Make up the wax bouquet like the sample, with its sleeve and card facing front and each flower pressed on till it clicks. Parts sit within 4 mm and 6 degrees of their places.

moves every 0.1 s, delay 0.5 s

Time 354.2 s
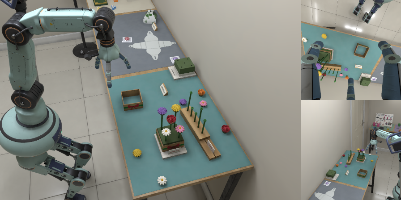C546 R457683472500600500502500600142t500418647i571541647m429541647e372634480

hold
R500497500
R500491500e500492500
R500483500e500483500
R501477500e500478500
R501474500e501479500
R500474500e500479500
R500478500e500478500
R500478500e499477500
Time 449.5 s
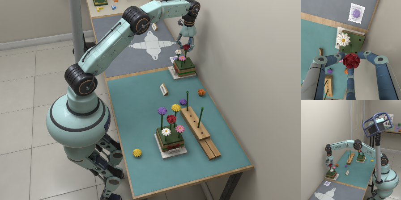C546 R553721575500600500600500498038t500475646i524514646m476513646e485649523

R500507500
R499505500500500499500
R499502500
R500501500500500499500
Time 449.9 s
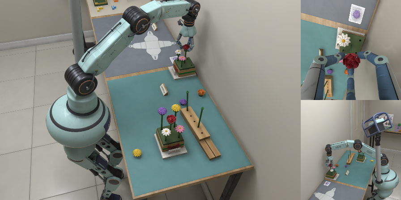C546 R553722575499600501600501498038t500475646i524514646m476513646e485650523

hold
hold
Rt500495500i502501500m498501500
Rt500494500i504502500m497502500
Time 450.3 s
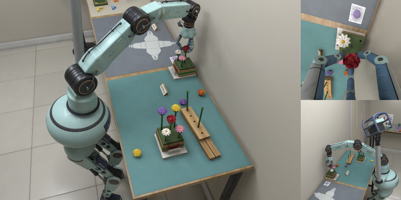C546 R553723575499600500600501498038t500475646i524514646m476513646e485650523

Rm496502500
Rt500497500i503502500m497502500
Rt500499500i500501500m500501500
Rt500501500i499500500m501500500
Ri498499500
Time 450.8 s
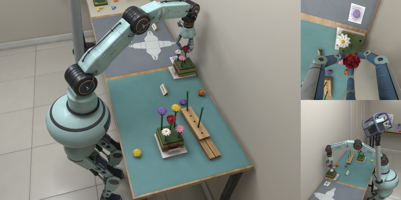C546 R553724575500600501600500498038t500474646i524514646m476513646e485649523

hold
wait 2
R500499500t500491500i507504500m493504500
R500497500t500487500i511506500m490506500
R500493500
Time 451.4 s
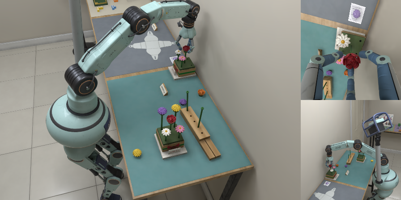C546 R553724575499600501600501498045t500470646i527515646m473515646e485650523

R500488500
R500483500
R499482500
R499488501
hold
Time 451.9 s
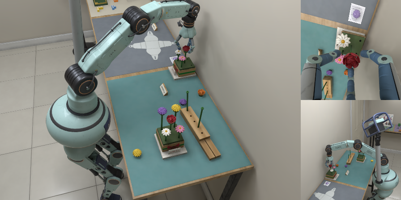C546 R553723575499600500600501498061t500461646i533519646m467519646e485649523

hold
hold
hold
hold
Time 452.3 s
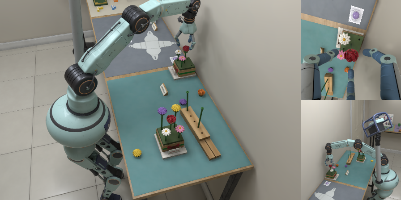C546 R553716575500600501600500498069t500457646i537521646m464521646e484648523

hold
R500494498499499500500t500499500i501501500m498501500
R500487494499498500500
R499486480500496500500
R497491466500494500500
R496503456500493499500
R496516455500492499500
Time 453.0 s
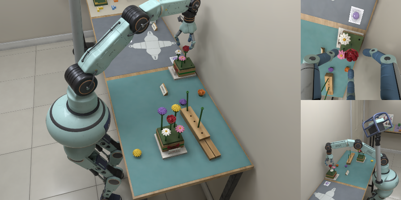C546 R553715575499600500600501498069t500457646i537521646m463521646e484648523

R497526455500491500500
R497530456500490500500
R497531458500490500500
R496532458499489499500
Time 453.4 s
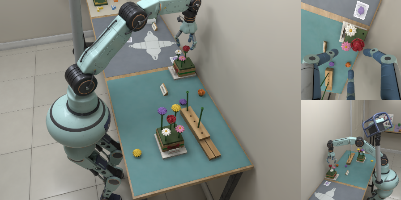C546 R552711565500600500600500505071t500456646i538522646m462522646e482642518

R496532458499489499500
R496531459500490500500
R497531460500491500500
R497532459500491499500
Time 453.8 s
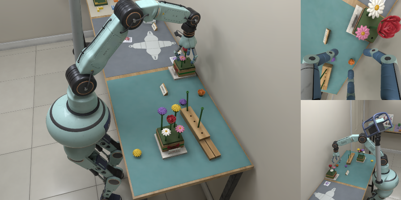C546 R550723545501600501598499519072t500456646i538522646m462522646e478633507

R496532458500491499500
R496530460499492500500
R497526466499494500500
R498519476500496499500
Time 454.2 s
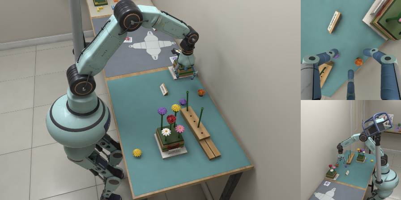C546 R548735529501600501594499533072t500456646i538522646m462522646e478631499

R498510487
R499503496
hold
hold
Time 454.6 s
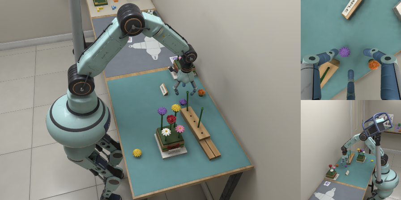C546 R546751510502600501588498547072t500456646i538522646m462522646e481632493

hold
hold
hold
R499507501t500505500i496498500m504498500
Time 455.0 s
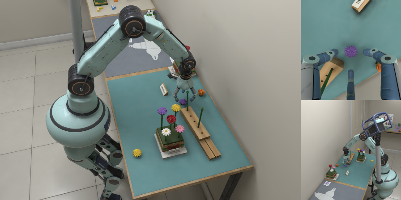C546 R546754505503600502587497549072t500456646i538522646m462522646e483633490

R498515502
R498518502i496498500
R499518501t500504500i496498500m504498500
R500513500t500504500i496498500
R500508500t500504500i496498500m503498500
R500504500t500504500i496498500m503498500
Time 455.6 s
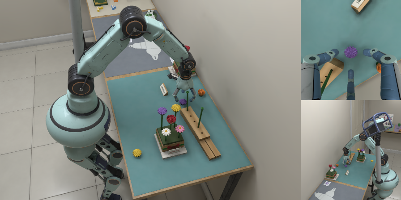C546 R546755505503600501587497549071t500457646i537522646m462522646e483633491

Rt500504500i496498500m503498500
Rt500504500i496498500m503498500
Rt500504500i496497500m503498500
Rt500504500i496497500m503498500
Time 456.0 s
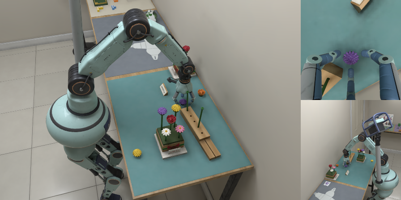C546 R545763505502600501587497549058t500464646i532519646m467519646e486637492

Rt500504500i496497500m503498500
Rt500504500i496498500m499501500
Rt500504500i496498500
Rt500501500i498498499m502499500
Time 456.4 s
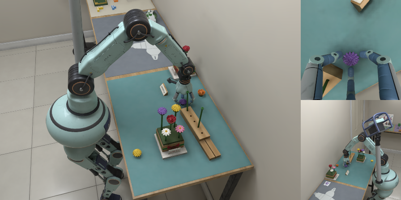C546 R545764505503600501587497549049t500468646i528516646m470517646e487637492

Rt500505498i493495497m509495498
Rt500509497i488493495m514491496
Rt500510496i487493495m513492496
Ri488494495
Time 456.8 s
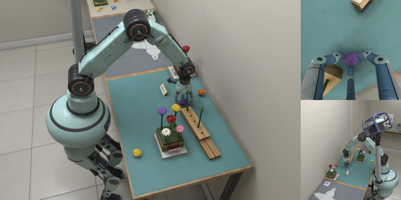C546 R545763505503600501587497549042t500473646i524514647m472516646e487637492

hold
hold
R500487500
R502473500500501500500
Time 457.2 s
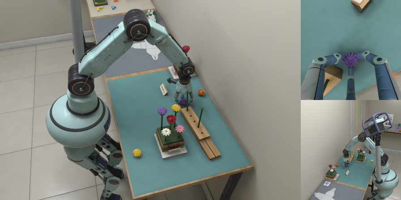C546 R545763505503600501587497549037t500475646i522512646m474515646e487637492

R506461500500502501500
R512454498500502501500
R517452492500503500500
R521453485499504500500
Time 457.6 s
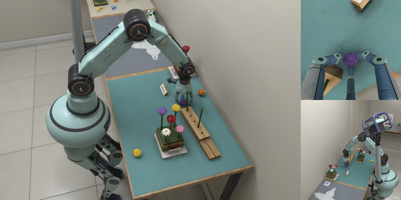C546 R545763505502600501587497549037t500475646i521512646m474515646e487637492

R522458478499504501500
R522462472500504500500
R518467464500504500500
R513472458500503500500
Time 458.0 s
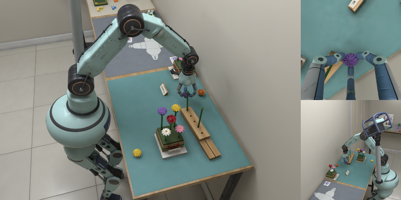C546 R549745505502600501589497546037t500475646i521512646m474515646e481631490

R508477454500504500500m513492495
R505480452500504500500
R504482451499503500500
R503483451499503500500
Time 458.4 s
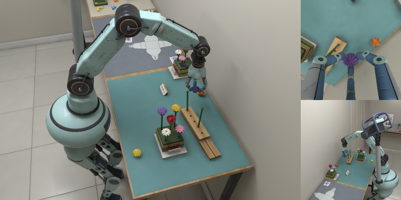C546 R558727494502600501591498541037t500475646i521512646m474515646e479629486

R502487459
R501491470500502501500
R500495485
R500499496499500500500
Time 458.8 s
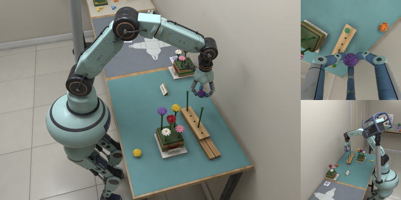C546 R561717474502600501593498536037t500475646i521512646m474515646e478628478

R500500500
hold
hold
hold
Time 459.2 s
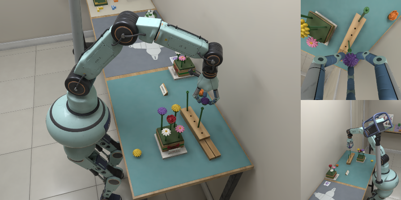C546 R562712458501600501595498532037t500475646i521512646m474515646e478629472

hold
R498506503
R496512505
R497514504
R499513502i490494496m513491495
R500511500
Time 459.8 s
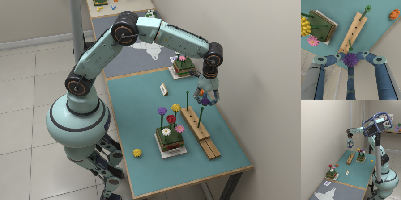C546 R562712457501600501594499533037t500475646i521512646m474515646e478629471

R500508500
R500504500
hold
hold
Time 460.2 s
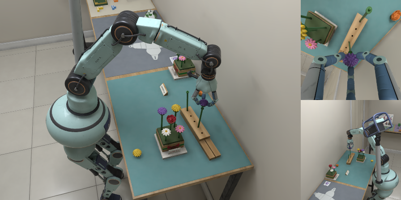C546 R561716459501600500594499533037t500475646i521512646m474515646e478629472

R498501496
R496502493
R497505495
R499508498
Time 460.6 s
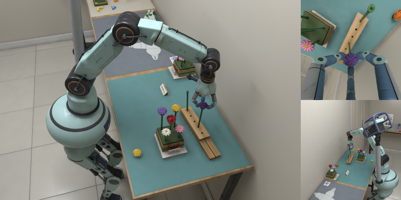C546 R561719459501600500594499533037t500475646i521511646m474515646e479629472

R500509500
R500511501
hold
Ri488494495m513493496
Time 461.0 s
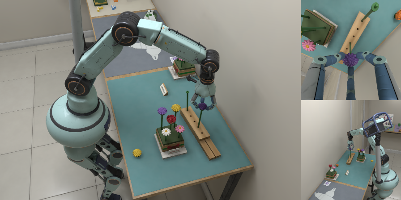C546 R560720457501600501594499533037t500475646i521511646m474515646e479629471

hold
hold
R500497500
R501483500
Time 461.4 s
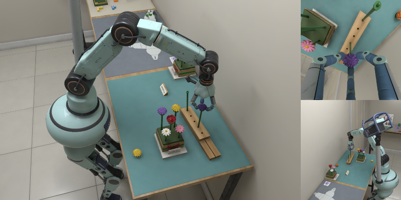C546 R560721457502600500594498533037t500475645i521511645m474515645e479629471

R501467502
R499458506
R499458517500501500500
R500462529
R500467539500501500500
R500472544501502500500
